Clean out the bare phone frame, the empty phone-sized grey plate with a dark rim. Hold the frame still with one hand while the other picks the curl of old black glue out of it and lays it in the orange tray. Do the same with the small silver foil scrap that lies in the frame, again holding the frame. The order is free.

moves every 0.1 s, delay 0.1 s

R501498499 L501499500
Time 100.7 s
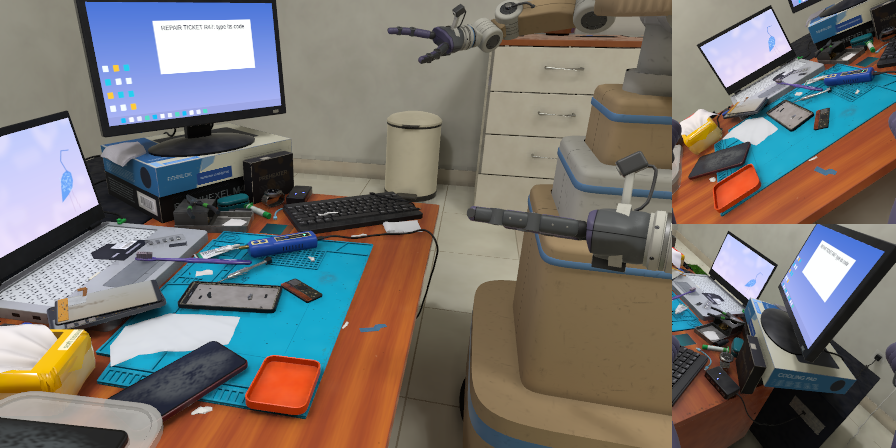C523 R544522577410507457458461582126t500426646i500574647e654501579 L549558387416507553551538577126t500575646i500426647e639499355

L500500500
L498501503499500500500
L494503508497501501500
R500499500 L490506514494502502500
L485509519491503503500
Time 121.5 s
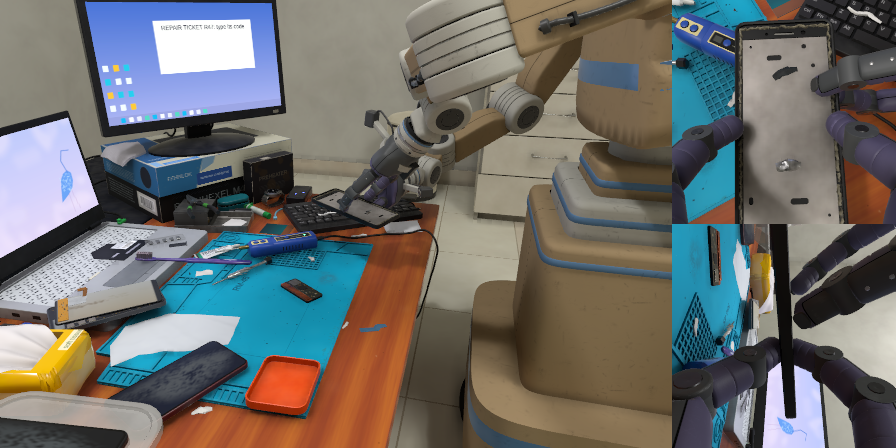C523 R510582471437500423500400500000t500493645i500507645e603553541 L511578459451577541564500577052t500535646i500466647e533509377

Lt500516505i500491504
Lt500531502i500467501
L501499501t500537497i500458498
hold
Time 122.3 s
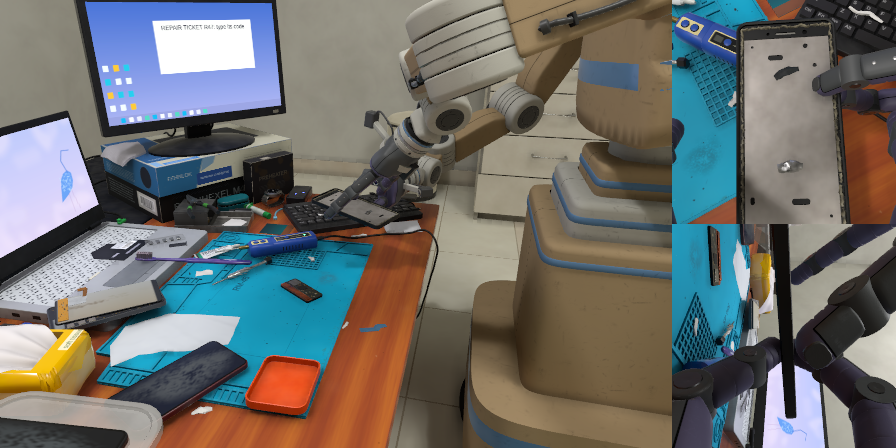C523 R510582471437500423500400500000t500493645i500507645e603553541 L511578459451577541564500577126t500574646i500428647e533509377

L500493500t500488500i500512500
L499485498
L498476497500498499500t500489499i500511499
R501498500499500500500 L497470497500495498500t500493499i500510499
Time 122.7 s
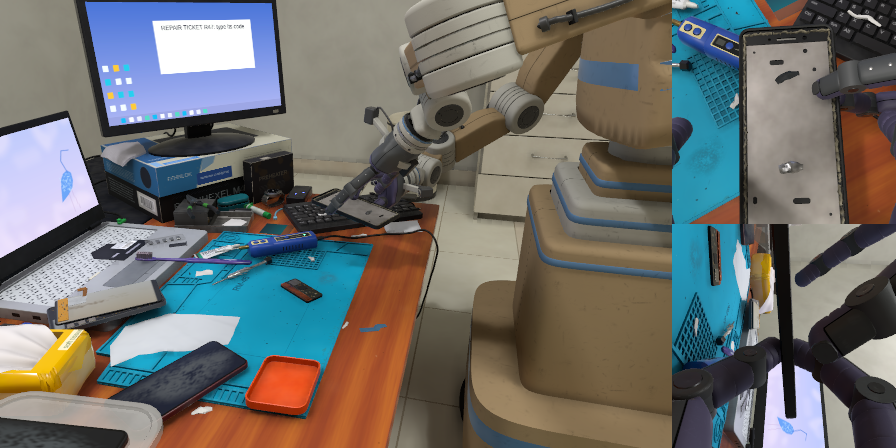C523 R510582471437500423500400500000t500493645i500507645e603553541 L511577459451577541564500577119t500568647i500433647e532507377

R501498500498500500500 L496473499501491496500t500494500i500511500
R501498500497500499500 L496484500501486494500t500494500i500512500
R501498500497500498500 L496491501501483493500t500494500i500512499e492482528
R501498501497500498500 L497494502501482493500t500493500i500512495e492475529
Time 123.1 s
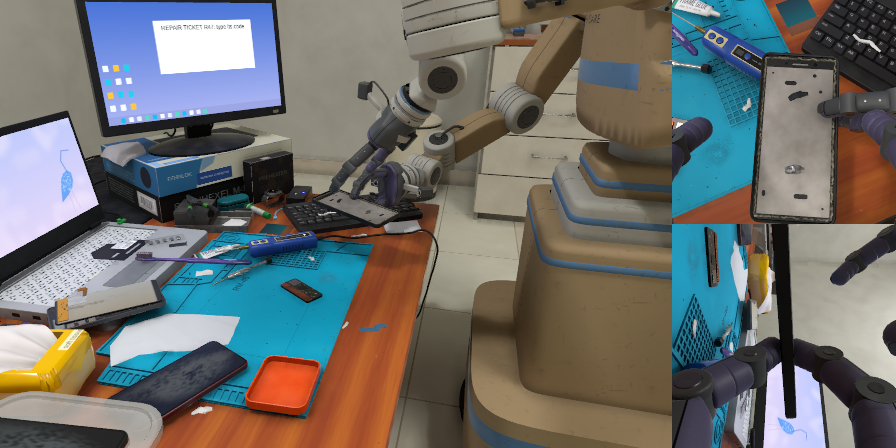C523 R510582471437499423499400502000t500493645i500507645e603553540 L509567458450579536554495584092t500557646i500448647e529500382

R502498500497500499500 L497495503501482492500t500493500i500512490e494472528
R501498500497500499500 L497495502502482492500t500492500i500513486e497472525
L497496502502482493500t500492497i500511488e498473523
R501498501499500499500 L496495502502482492500t500492494i500510493e501474523
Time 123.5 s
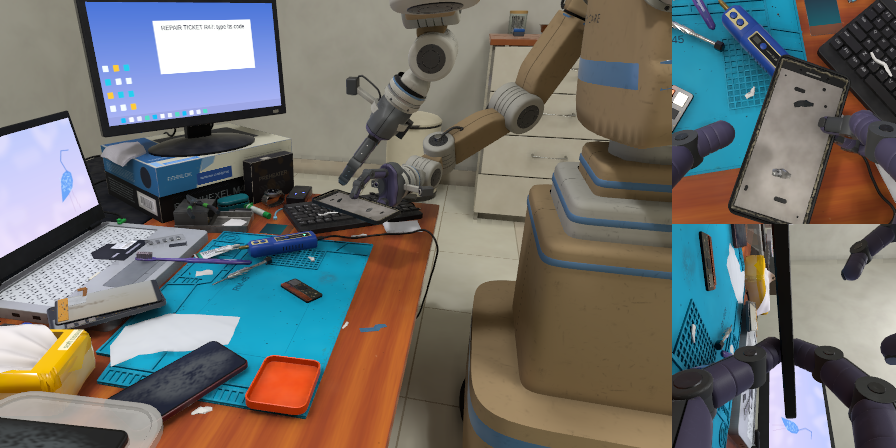C523 R511582471437497423497400506000t500493645i500507645e602553539 L508565459451583526530488595067t500548646i500464638e527489393

R501498500499500499500 L496495502501482492500t500492491i500510498e502478522
R501498500499500499500 L497495501501483493500t500489487i500512499e502482518
L497495501502483493500t500489489i500505500e503485515
L496495502502482492500t500491493i500505500e502490512
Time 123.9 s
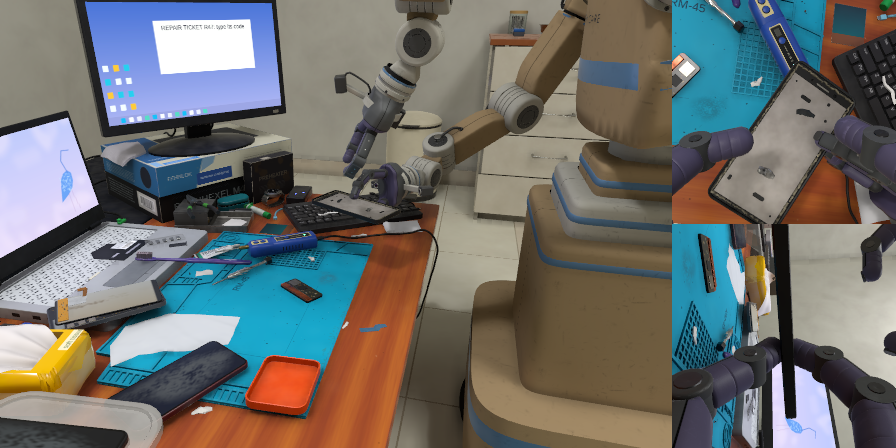C523 R511582471437497423495400508000t500493645i500507645e602553539 L506564459455588516503484599043t500537637i500477631e528479402

L497495503502482492500t500494497i500504500e502496513
R501499500 L498498502502483492500t500495500e503494515
L498499503502483493500t500495500i500502500
L498500504502483493500t500493500
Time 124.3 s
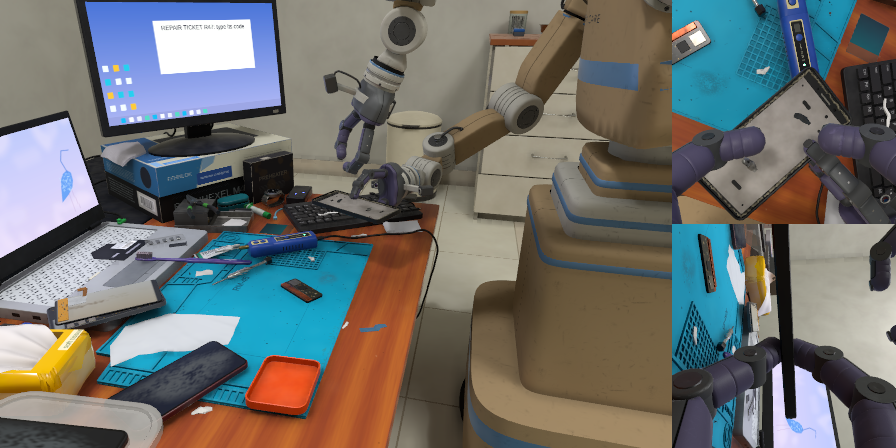C523 R511582471437497423495400508000t500493645i500507645e602553539 L504563460463592508475482595028t500527630i500482631e529475407

L500503505502482492500
L500504505502483493500t500496500
R501498500499500500500 L500504506502483493500t500499500e503503515
L499504505502483493500t500499499i500504498e504499516
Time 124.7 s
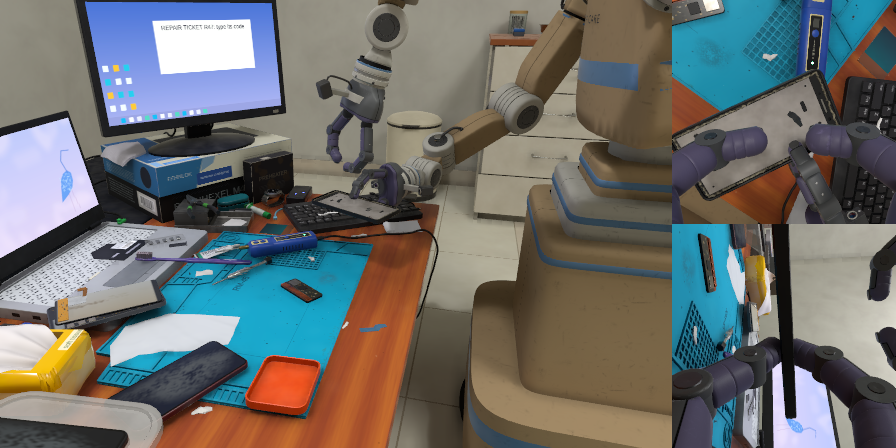C523 R511582471436497423495400508000t500493645i500507645e602553539 L504565462472596502450483585021t500520630i500483631e529477412

L499503505502482493500t500498500i500501500
L499503505502483493500t500498499i500504498
L500504505502483492500t500498501i500498501e504506514
L500504504502483493500e504504514
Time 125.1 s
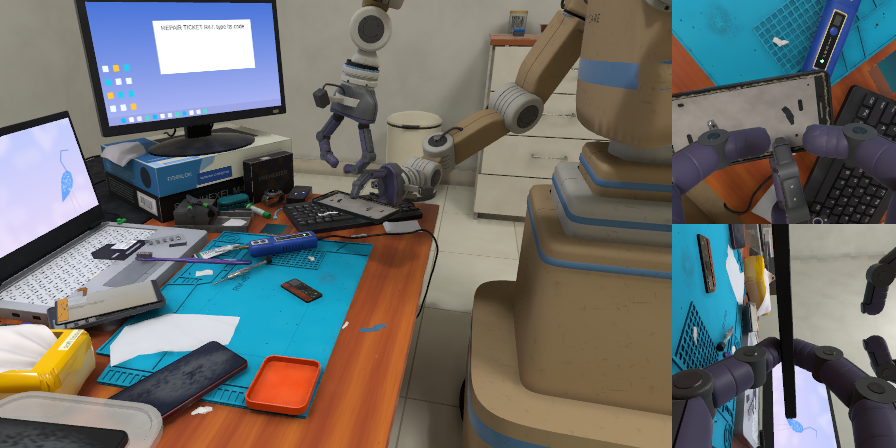C523 R511582472436497423495400508000t500493645i500507645e602552539 L503567464482598499429488569017t500518630i500485630e531478418

L500503504502484494500
L500503504502485494500
L500503504502487494500
L500502503501488495500
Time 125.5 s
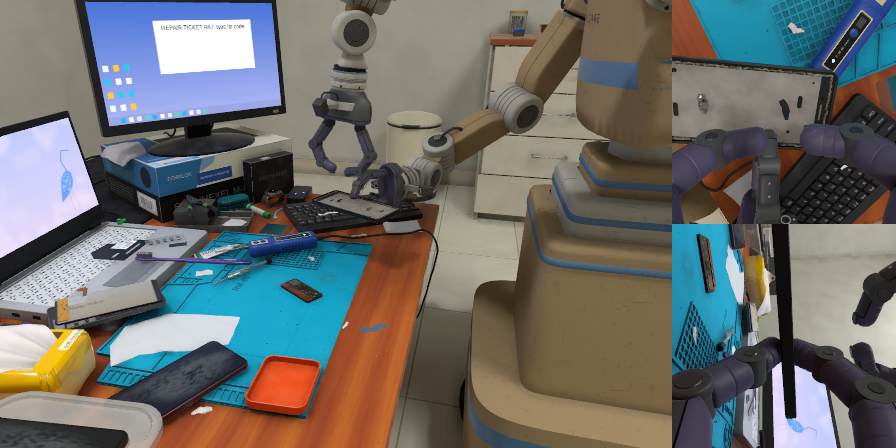C523 R511582471436497423495400508000t500493645i500507645e602552539 L503569466493600499414494550017t500517630i500483631e532480423

L500501502501490496500
L500501501501492497500
L501500500501495498500
L501499500
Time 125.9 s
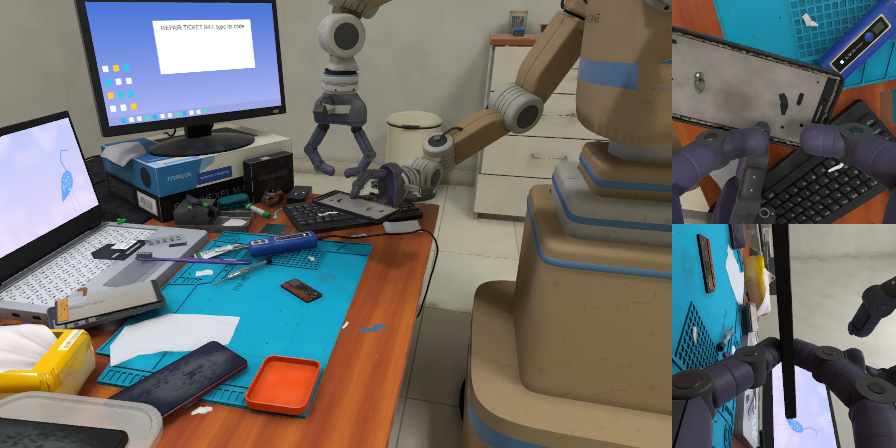C523 R511582472436497423495400509000t500493645i500507645e602552539 L503570467499600499407499537018t500517630i500483631e533483426

hold
hold
hold
hold
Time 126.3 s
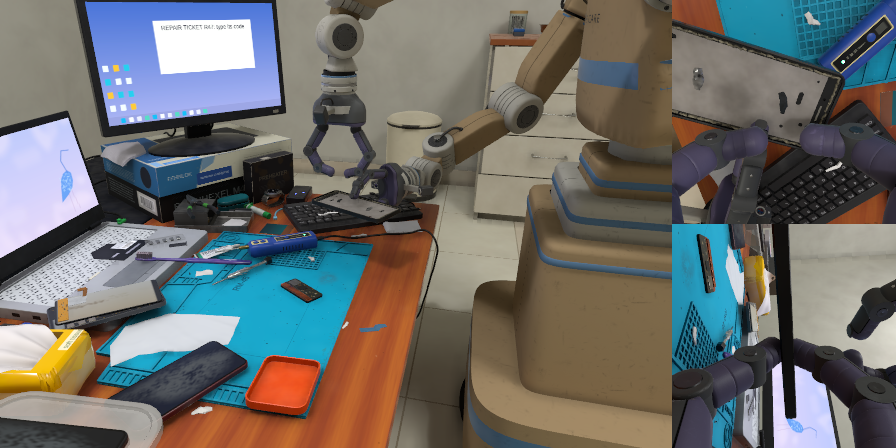C523 R511582472436497423495400509000t500493645i500507645e602552539 L503571467500600500406500534018t500517630i500483631e533483426

hold
R501498499 L502499498
L502499497
hold
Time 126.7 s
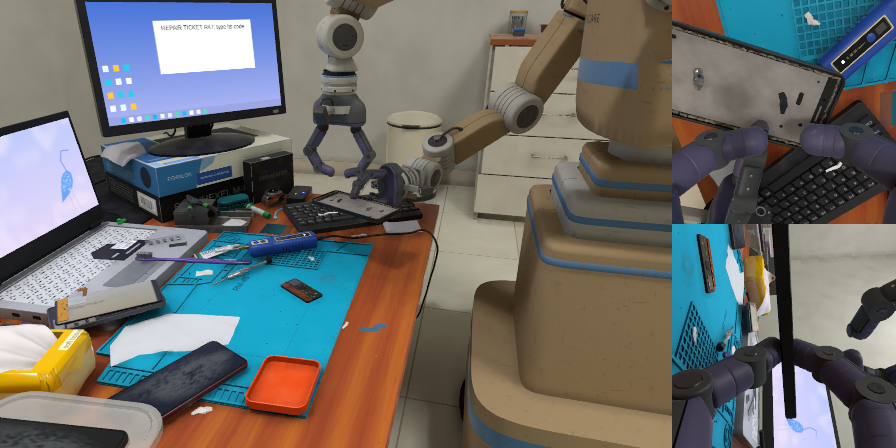C523 R511582472436497423495400509000t500493645i500507645e602552539 L503571467500600500406500535018t500517630i500483631e533483426

hold
hold
L502507500
L502515500500501500500
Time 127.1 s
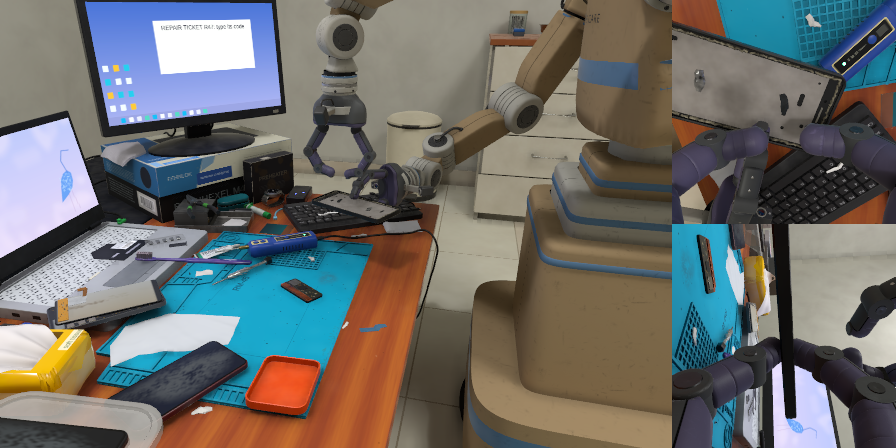C523 R511582471436497423495400509000t500493645i500507645e602552539 L503571467500600500406500535018t500517630i500483631e533483425

L502521500
L501520500
L502516500
L502510500
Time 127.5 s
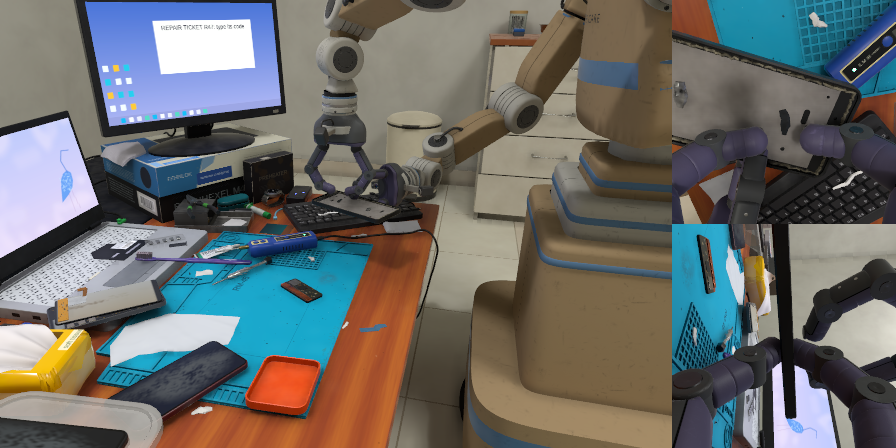C523 R511582471436497423495400508000t500493645i500507645e602552539 L503580467501600500406501535018t500517630i500483631e534488427

L501505499
L501501499
hold
hold
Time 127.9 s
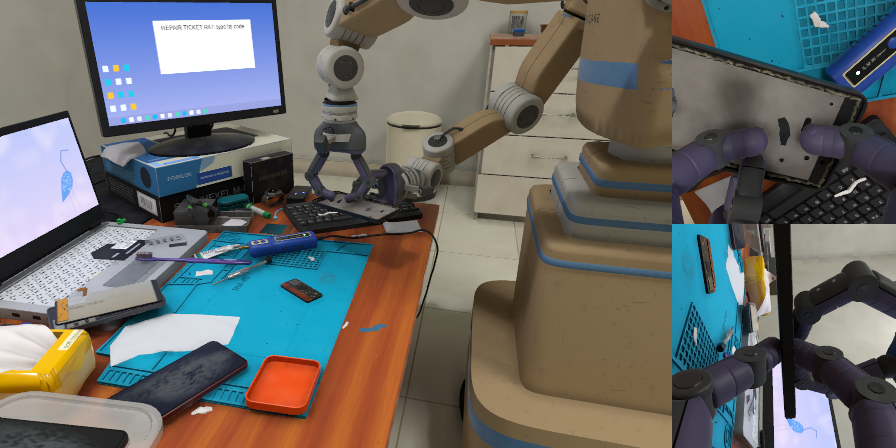C523 R511582471436497423495400508000t500493645i500507645e602552539 L503582467500600500406500535017t500517630i500483631e534490428

Lt500495500i500505500
hold
Li500505500
Lt500497500i500505500
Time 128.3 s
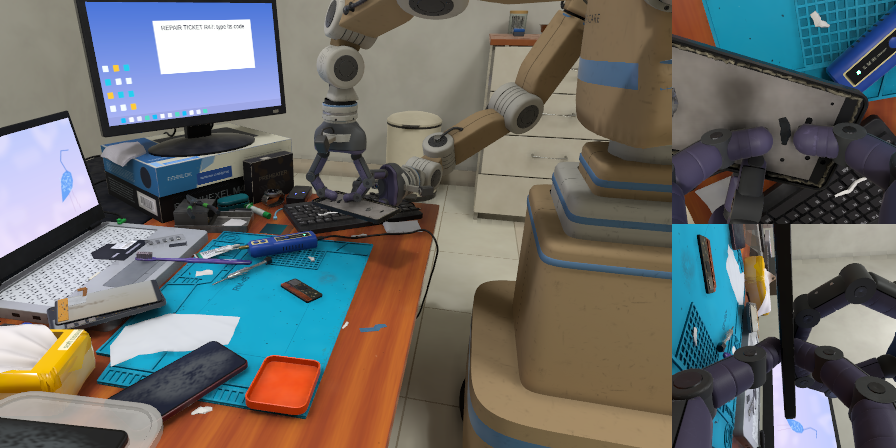C523 R511582471436497423495400508000t500493645i500507646e602552539 L503582467500600500406500535011t500514630i500486631e534490428

Lt500497500i500505500
Lt500497500i500505500
Lt500496500i500505500
Lt500496500i500505500
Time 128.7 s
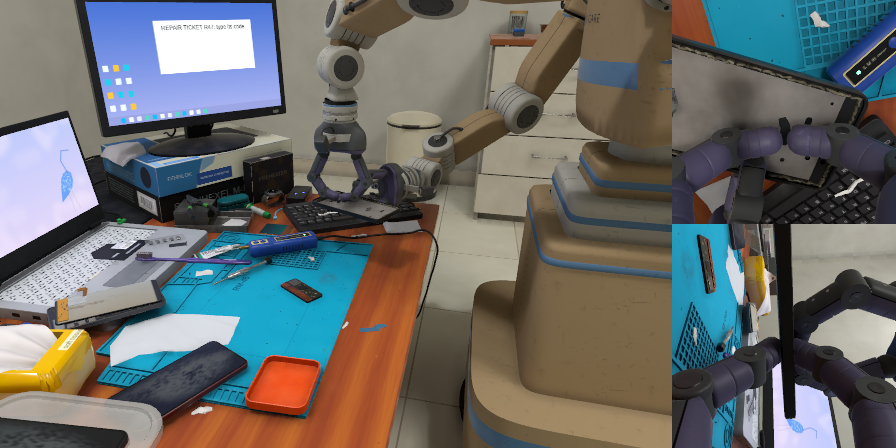C523 R511582471436497423495400508000t500493645i500507646e602552539 L503582467500600500406500535002t500510630i500491631e534490428

Lt500500499i500501499
Lt500498497i500504496
Li500505496
Lt500496498i500506497
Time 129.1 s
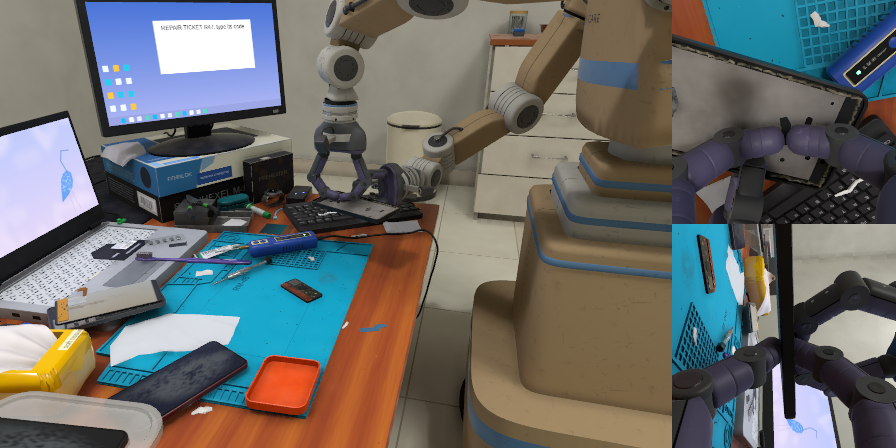C523 R511582471436497423495400509000t500493645i500507646e602552539 L503582467500600500406500535001t500510630i500492631e534490428

hold
hold
L501496499
L501493499
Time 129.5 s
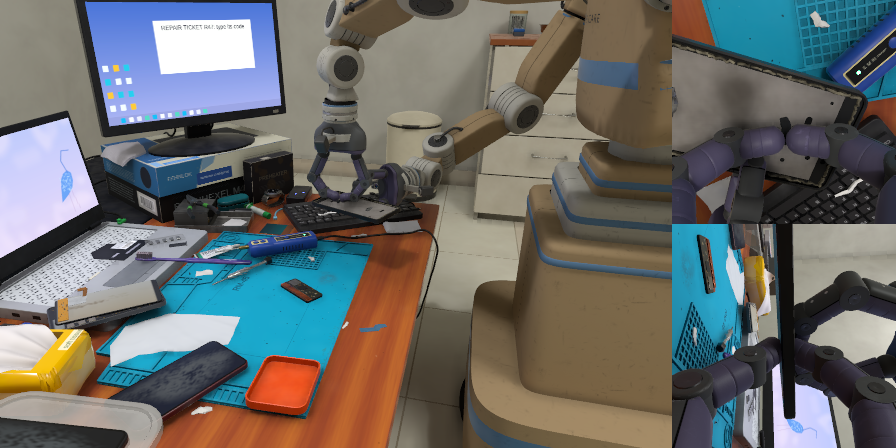C523 R511582471436497423495400509000t500493645i500507646e602552539 L503582467500600500406500535000t500510631i500493631e534490428

L501491499
L502490499
L502488499
L502487499
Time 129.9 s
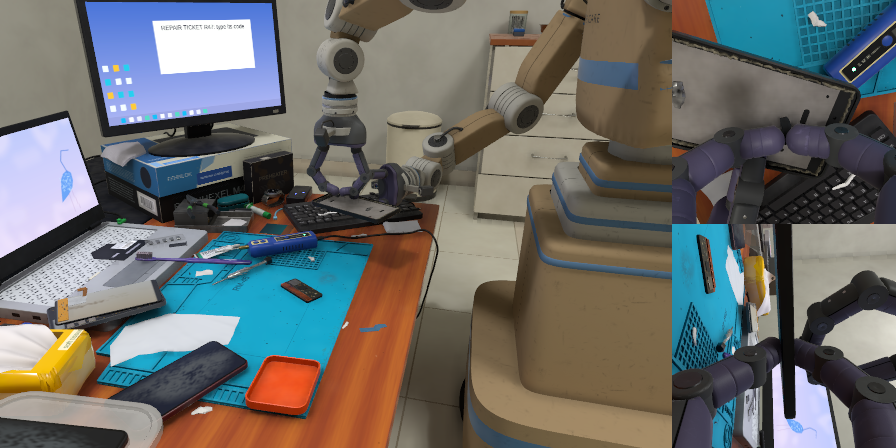C523 R511582471436496423495400509000t500493645i500507646e602552539 L503579467500600500406500535000t500510631i500493631e534489427

L501487499
L501489499
L502493499
hold
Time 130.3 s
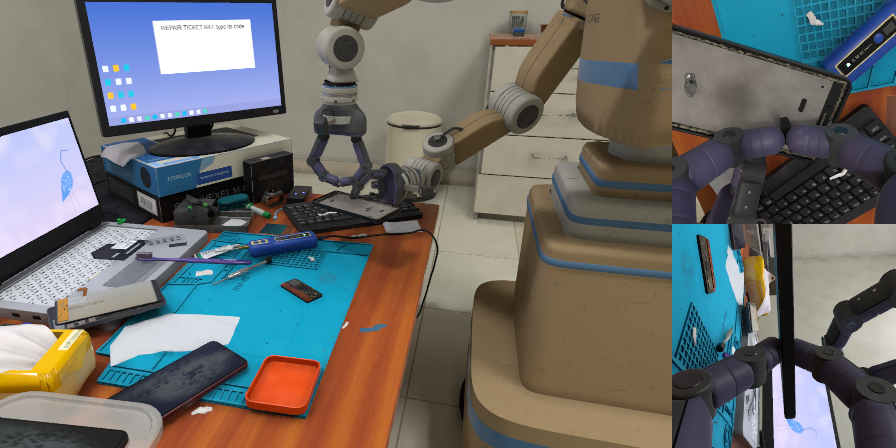C523 R511582471436496423495400509000t500493645i500507646e602552539 L503575467500600500406500535000t500510631i500493631e533486426

L501498499
hold
L500498498
L496496493
L490494485
